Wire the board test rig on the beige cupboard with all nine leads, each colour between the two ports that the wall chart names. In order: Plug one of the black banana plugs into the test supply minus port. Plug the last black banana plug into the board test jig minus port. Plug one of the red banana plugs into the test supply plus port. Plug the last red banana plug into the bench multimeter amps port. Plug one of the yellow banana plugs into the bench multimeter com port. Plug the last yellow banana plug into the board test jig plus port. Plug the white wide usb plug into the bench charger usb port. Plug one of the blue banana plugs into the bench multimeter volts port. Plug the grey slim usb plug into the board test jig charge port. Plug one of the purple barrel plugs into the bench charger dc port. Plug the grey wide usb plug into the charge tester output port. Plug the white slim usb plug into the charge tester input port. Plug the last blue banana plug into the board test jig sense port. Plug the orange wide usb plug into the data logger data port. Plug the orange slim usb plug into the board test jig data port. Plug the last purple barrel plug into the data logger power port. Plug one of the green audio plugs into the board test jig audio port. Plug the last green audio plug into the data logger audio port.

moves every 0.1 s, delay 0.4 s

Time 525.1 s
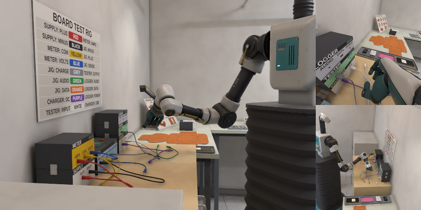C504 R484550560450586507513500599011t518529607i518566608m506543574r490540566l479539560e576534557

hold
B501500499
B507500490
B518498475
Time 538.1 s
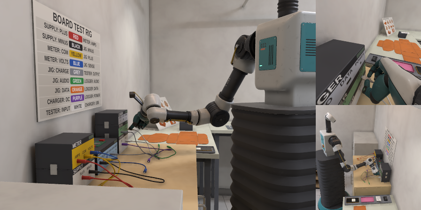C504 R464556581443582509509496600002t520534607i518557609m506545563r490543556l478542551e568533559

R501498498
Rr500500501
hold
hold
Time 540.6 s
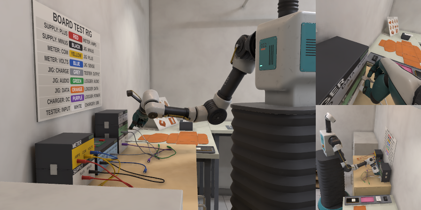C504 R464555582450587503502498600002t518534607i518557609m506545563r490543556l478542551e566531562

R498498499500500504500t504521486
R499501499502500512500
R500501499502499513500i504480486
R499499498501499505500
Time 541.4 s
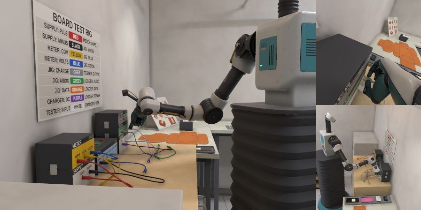C504 R464555582457590502502499600002t517534607i519557609m506545563r490543556l478542551e563530560

R498499499501500506500
R499501499502500513500
R499501499502500513500
R497498499501500502500
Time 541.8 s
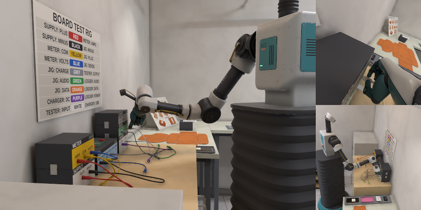C504 R464554582466594500502500600002t517534607i519557609m506545563r490543556l478542551e558528559

R496496499499500492500
R496496498499500494500
R497498498500499503500
R498500499501499510500
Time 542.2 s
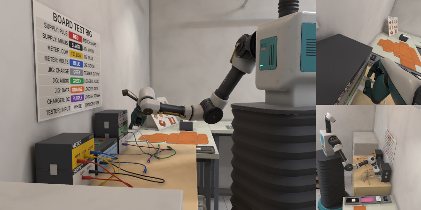C504 R464555582457590502502499600002t516534607i519557609m506545563r490543556l478542551e562530560

R498500499502499511500
R498500499501500508500
hold
hold
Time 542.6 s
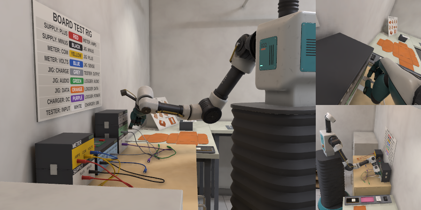C504 R464555582461592501502499600002t516534607i519557609m506545563r490543556l478542551e561529560

hold
R508498497t505519487i503484489
R519499497500502500500t505517489i503485491
R527506503500510499500t504515491i502488493
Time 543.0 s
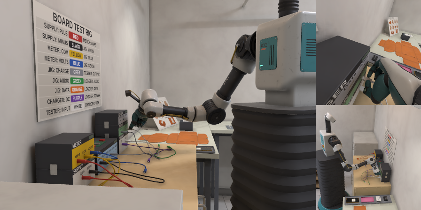C504 R463555582452588502502498600002t516534607i519557609m506545563r490543556l478542551e565531561

R528510510499519499500t502510494i501492496m500500499r500501499
R524516515499525499500t501508495i501494497
R519519516499527499500
R514524515499528499500t501506497i501495497
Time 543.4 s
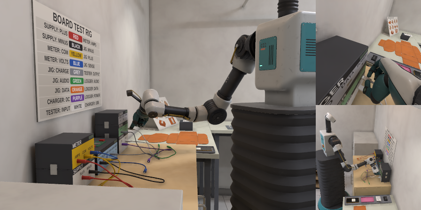C504 R466555582451587503502498600002t518534607i519557609m506545563r490543556l478542551e568531563

R510528513499527499500m500500501
R508530511499524498500r500499500
R506529508499520498500
R504524504500513499500i501494496
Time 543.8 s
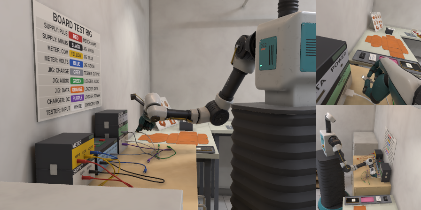C504 R475561587455588515530499595002t518535606i518557610m506545562r490544555l478542550e569532561

R502518501500507500500r500500501
R501512500500503500500i501494497
R501508500l501500501
Rm500499501
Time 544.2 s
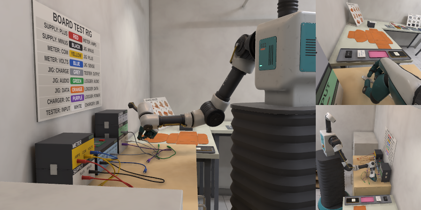C504 R479572592463589527559500581002t519535606i518557610m506545563r490543555l478542551e562532555

R501500499
Rt500506497
Rt500505497
Rt500506497i501494496
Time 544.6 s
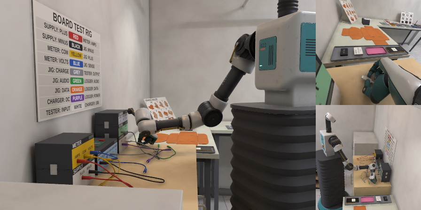C504 R479579593465589529564500577002t519535606i518557610m506545563r490543556l478542551e559532552

Rt500507497i502493496m500501499
Rt500508496i502492495
Rt500504498i501496498
Rt500500499i499500501m500499501
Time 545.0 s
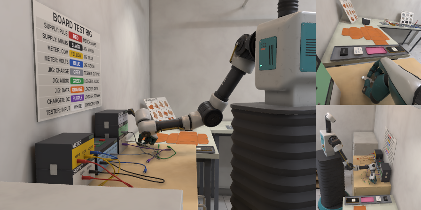C504 R479579593465589529564500577002t519534606i518557609m506544564r490543557l479542551e559532552

Rt500498500i499503500
Rt500495501i499505500
Rt500492500i499510499m500499503r500499502l500499501
Rt499496500i499507499m500500506r500498503l500498504
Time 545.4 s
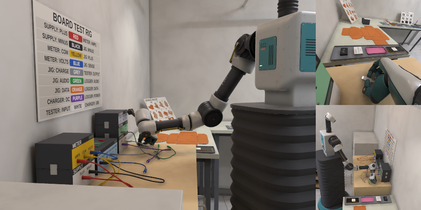C504 R479579593465589529564500577002t519534607i519557609m506545563r490543557l479542551e559532552

Ri500503499m500500506r500499503l500499503
Rm500500506r500497504l500499506
Rm500500505r500497504
hold
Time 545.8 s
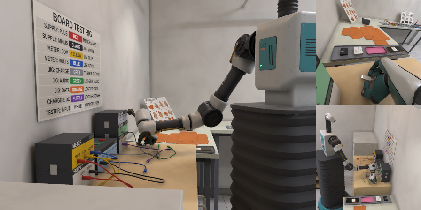C504 R479579593465589529564500577011t519528607i518564609m506544565r490542558l478541552e559532552

Rr500500502
Rl501500501
Rr500501501
Rm500500501r500501501
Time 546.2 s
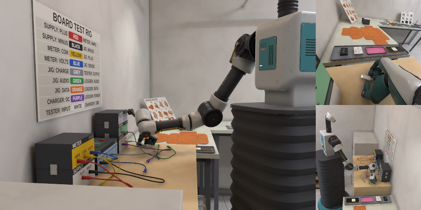C504 R479579593465589529564500577011t518528607i518565608m507544573r490539563l478540558e559532552

Rr500501501
Rr500501501l500499500
Rr500500501
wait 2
R502496500500496500500
R504495501500492500500
R505498501499491499500
R504502501499492499500
R502505501
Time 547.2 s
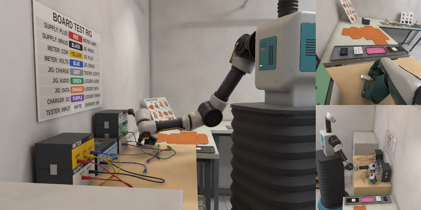C504 R479579593465589529564500577011t518528607i518565608m507544574r491540566l479539559e559532552

R500506501
R500504500
hold
hold
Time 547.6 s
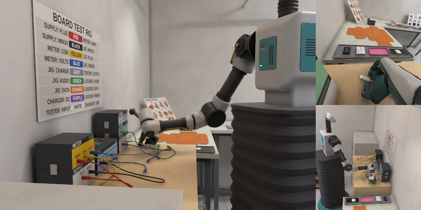C504 R480579593463590524555500584011t518528607i518565608m506544574r491540566l479539559e564533555

Rt499505500i500495500
hold
Ri500495500
Ri501495500
R501501499i501495500
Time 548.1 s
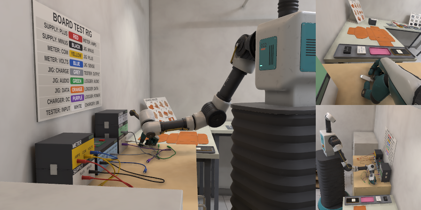C504 R480580594463590524554500584011t518529606i518565608m506544574r491540566l479539559e564533555

Rt500498500
Rt500500499i500498499m500500499
Rt500505498i500496497m500500497r500501498l500501498
Rt501509496i501494496r500500497l501500497
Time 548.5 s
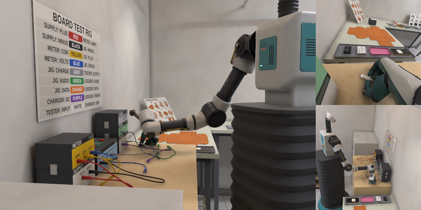C504 R480580594463590524554500584004t518533606i518560608m507544574r491540566l479539559e564533555

Rt501508497m500500497l501501497
Rt501509496i502491496m500500497r499500497l501501497
Rm500500497r499500497l500500498
Rm500500497l500500498
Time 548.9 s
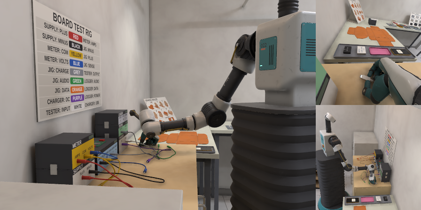C504 R480581594463590524555500584003t518533605i519557607m507544573r491540565l479539559e564533555

Rt500508496m500500497r500501497l500500498
hold
R500500499m500500497r500501497l500501498
R500497499
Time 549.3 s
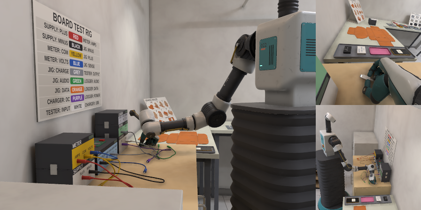C504 R480581594463590524555500584002t518534606i519557607m507544569r490540561l479540555e564533555

R500493499m500500497r500501498l500501498
R501489499
R501486499t500505498i500494497m500501498r500501499l500501499
R501484499t500503499i499496498r500501499
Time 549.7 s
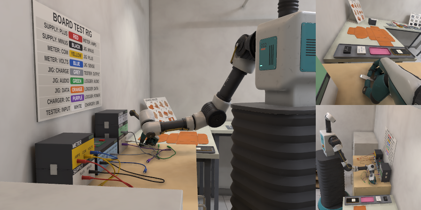C504 R480580594463590524555500584002t518534606i520557608m507544566r490541558l478540553e564533555

R501481499500499500500i500496498
R500482497500493500500
R499481494500486500500m500500501
R496473487500481500500
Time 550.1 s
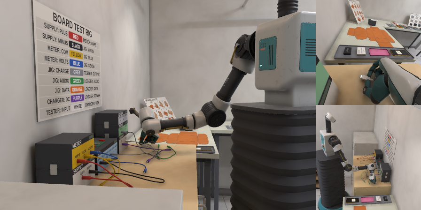C504 R480577594463590524555500584002t518534606i519557608m507545563r490542556l478542551e564533556

R493463480500479500500
R488461474500480500500
R483467473501483500500
R484478478501486500500t501504498i501495497
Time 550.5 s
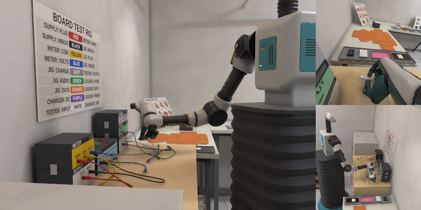C504 R480571592461590520545500589002t518534606i519557608m507545563r490542556l478542551e567532559

R488486485500489501500t501503499i501496498
R495493493500493501500r499501500
hold
R501498499i500496498
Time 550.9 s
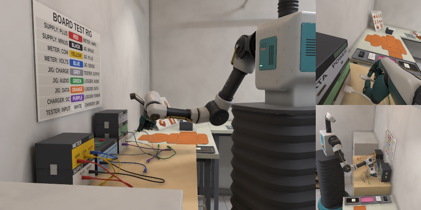C504 R475558583457590510522500598002t518534606i519557608m507545564r490542556l478542551e569532561

R501498499500500500500
hold
hold
hold
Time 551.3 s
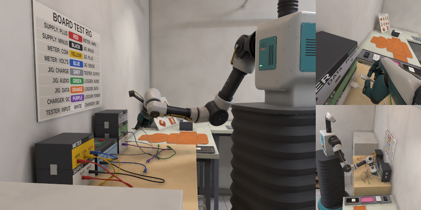C504 R472556581456590507514500599002t518534606i519557608m507545564r490543556l478542551e568532561

R494499501501498499500
R487499502501497497500
R483498502502496496500
R485498501501496497500
R491498500
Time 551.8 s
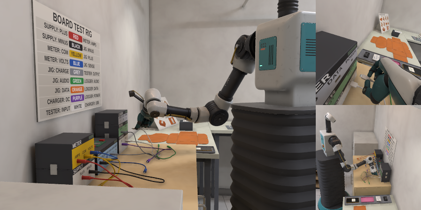C504 R472556580456590506514500599003t518534606i518557608m507545564r489543556l478542551e568532561

hold
R501498499501500500500
hold
hold
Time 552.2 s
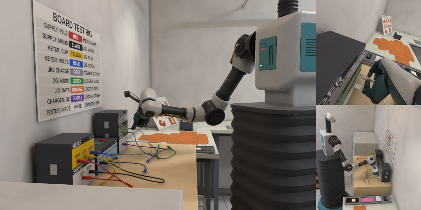C504 R467556581459591506509498600003t518534606i518557608m507545564r489543556l478542551e563531558

hold
hold
R499498499t500506497i501494497r500500501l501500501
R498498499t500508496i502492495
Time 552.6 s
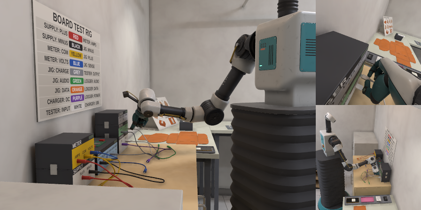C504 R466556581460591506508497600003t518534606i518557608m507545564r489543556l478542551e562531558

R497498499
R498498500t500510496i502490495m500500499r500500499l500500499
R499498500
R499498500
Rt501509495
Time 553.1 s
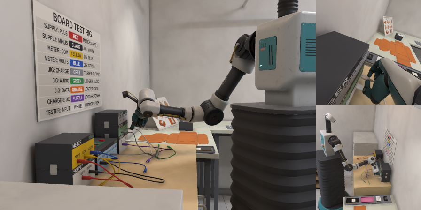C504 R466556581460591506508497600002t518534606i519557608m507545564r490543557l478542552e562531558

R498498499
Rt502511494i502488493
Rt502513493i502486491
Rt503515492i502485490
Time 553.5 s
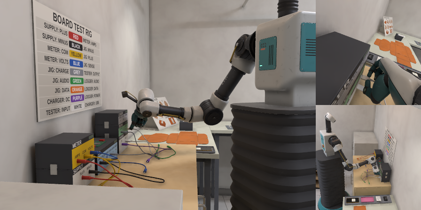C504 R465556582460591506508497600002t517534606i519557609m507545563r490543556l478542551e561531557

Rt503517491i501483489
Rt504519489i502482487
Rt505520488i504481486
hold
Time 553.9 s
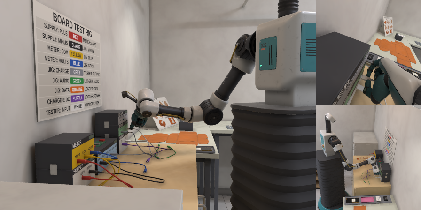C504 R465556582460591506508497600001t517535606i521557609m507545563r490543556l478542551e561531557

R501499499500502500500
R503498498500507499500
R505498498501511498500t505518489i504482487
R504498498501512498500t504514492i503486490m500500499r500501499
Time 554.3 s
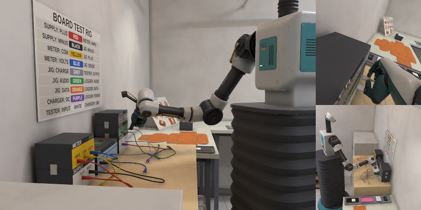C504 R465556582460591506508497600002t516535606i519557609m507545563r490543556l478542551e561531557

R503499498501509498500t503509495i502490493
hold
Ri502491494
R501498500m500500501
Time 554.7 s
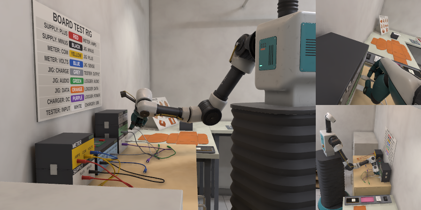C504 R466556582462592510518496598002t517534607i518557609m507545563r490543556l478542551e559531555

hold
hold
R502498499500494501500
R503498499500489502500
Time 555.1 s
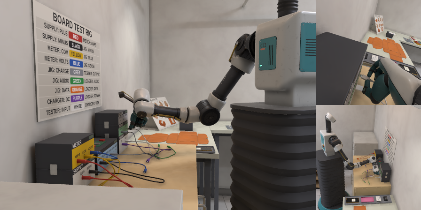C504 R466556581464592513523495597002t519534606i519557608m507545562r490543555l478542551e557531552

R503499500501486502500
R503498500500489502500
R502498499500493501500
hold
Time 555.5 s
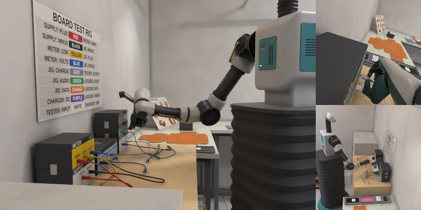C504 R466556581463592511519496598002t519534606i519557608m507545563r490543555l478542551e557531553

hold
R500499499
hold
hold
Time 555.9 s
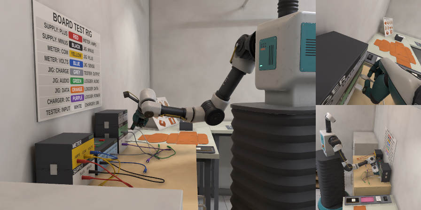C504 R467556581460591507507496600002t519534606i519557608m507545563r490543555l478542551e563531558

hold
R500498499500499500500
R499498499500498500500
hold
R499498499
hold
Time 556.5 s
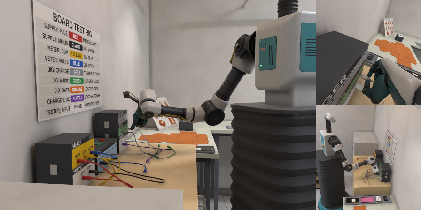C504 R466556581460591507507496600002t519534606i519557608m507545563r490543555l478542551e563531558

hold
hold
R500498499
hold
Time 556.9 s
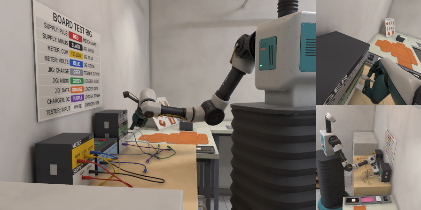C504 R466556581460591506505496600002t519534606i519557608m507545563r490543555l478542551e563531558

R499499500
hold
R499498499
hold
R499498499
Rt500511495i502488493
Rt501513493i503487491
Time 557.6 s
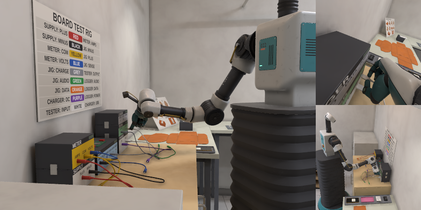C504 R465556581460591506505496600002t518534606i519557608m507545563r490543555l478542551e562531558

R499498499t501515492i503485490
Rt502517490i504483488
Rt502519489i504482487
Rt502520488i504481486
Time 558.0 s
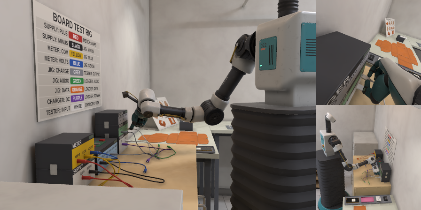C504 R465556581460591506505496600002t518534606i519557608m507545563r490543555l478542551e562531558

hold
hold
hold
R498498499
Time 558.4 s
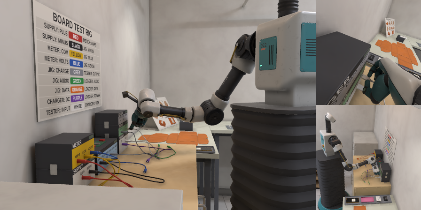C504 R465556581460591506505496600002t518534606i518557608m507545563r490543555l478542551e562531558

R498498499500500499500
R497496498499500494500
R497495498499500491500
R497497498499499497500
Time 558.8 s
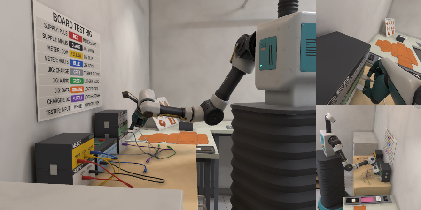C504 R465556582460591506505496600002t518534607i519557608m507545563r490543555l478542551e562531558

R498500499501499507500
R498502499502499514500
R498502499502500514500
R498500498501500505500
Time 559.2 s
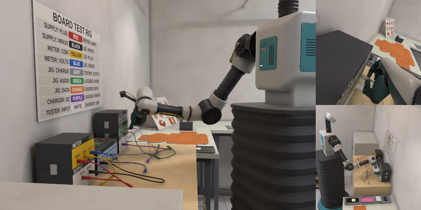C504 R465555581466594505505496600002t518534607i519557608m507545563r490543555l478542551e559530557

R497497498499500494500
R496494498498500486500
R496494498498500486500
R496497498499500496500
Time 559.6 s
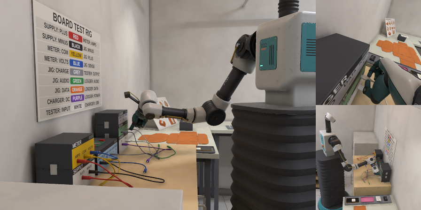C504 R465556582453588507505495600002t518534607i519557608m507545563r490543555l478542551e564532558

R497500498501499506500
R498500499501499508500
R498499499
hold
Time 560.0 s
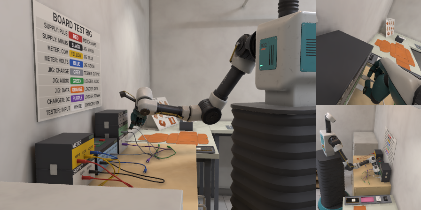C504 R465555582467594505505497600002t518534607i519557608m507545563r490543555l478542551e559530557

hold
hold
R496496498499500493500
R495495498499500488500
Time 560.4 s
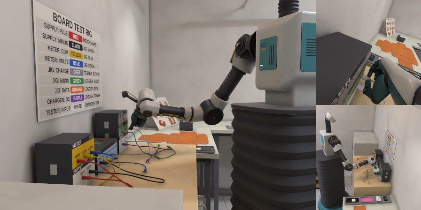C504 R465556582460592505505496600002t517534607i519557608m507545563r490543555l478542551e561531558

R496496498500500494500
R497500498501500507500
R498503498502500516500
R498503498502499516500
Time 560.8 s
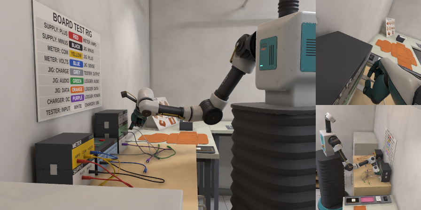C504 R465555582465593505505497600002t517534607i519557608m507545563r490543555l478542551e560530557

R497500498501499505500
R496496498499500491500
R495493498497500482500
R494493498497500481500
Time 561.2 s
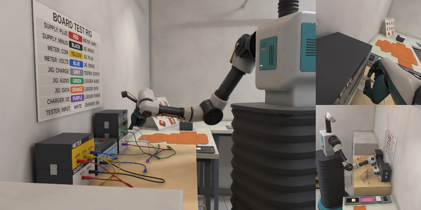C504 R464556582457590506505496600002t517534607i519557608m507545563r490543555l478542551e561531557

R496496498499499493500
R497500498501499506500
R499504498502499516500
R498503498502500517500
